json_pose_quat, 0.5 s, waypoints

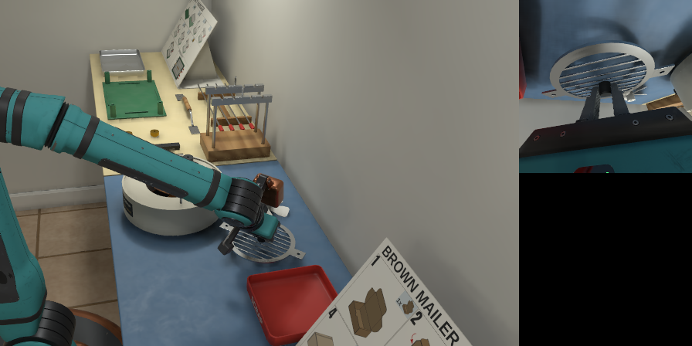R 551 183 47, 26 55 -79, -90 43 0, 21. Camera 504 -802 837, 2 85 -53, 100 2 8
{"arm": {"position": [0.551, 0.183, 0.047], "rotation": [0.272, -0.503, 0.802, 0.171], "gripper": 0.021}}

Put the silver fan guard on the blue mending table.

{"arm": {"position": [0.551, 0.184, 0.026], "rotation": [0.275, -0.503, 0.801, 0.173], "gripper": 0.011}}
